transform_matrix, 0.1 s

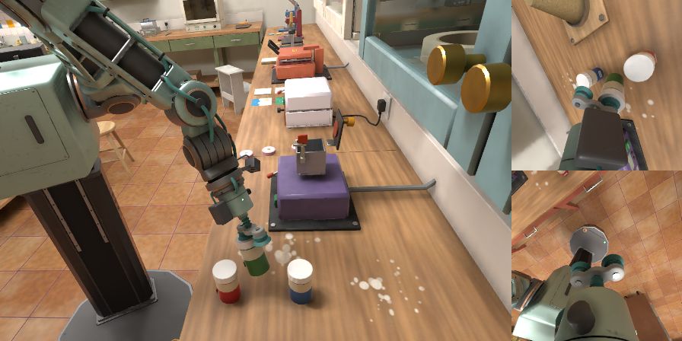R 382 68 451, 0 3 -100, 72 -70 -2, 40. L 524 412 128, 51 19 -84, -79 -29 -54, 0. Camera 909 287 533, -80 29 -53, 39 91 -9
right matrix: 0.697 0.717 0.000 0.382 0.717 -0.697 0.032 0.068 0.023 -0.022 -0.999 0.451; gripper: 0.040
left matrix: 0.346 -0.790 0.507 0.524 -0.938 -0.290 0.188 0.412 -0.002 -0.541 -0.841 0.128; gripper: 0.000

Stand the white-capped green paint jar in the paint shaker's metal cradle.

right matrix: 0.697 0.717 0.000 0.382 0.717 -0.697 0.032 0.068 0.023 -0.022 -0.999 0.452
left matrix: 0.354 -0.772 0.528 0.524 -0.935 -0.293 0.198 0.413 0.002 -0.564 -0.826 0.131
